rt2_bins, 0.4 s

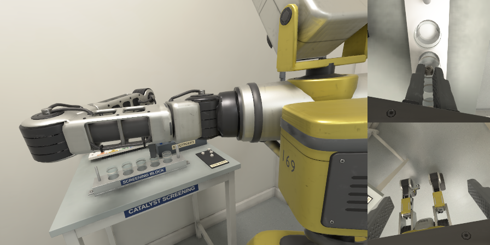R 383 -126 279, 0 0 -100, 0 -100 0, 110. L 211 431 82, 0 0 -100, -96 -30 0, 13. Base. Camera -318 195 346, 94 19 -27, 17 -98 -11

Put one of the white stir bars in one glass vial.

0 128 128 128 128 128 128 0 129 125 129 128 128 128 227 128 128 128
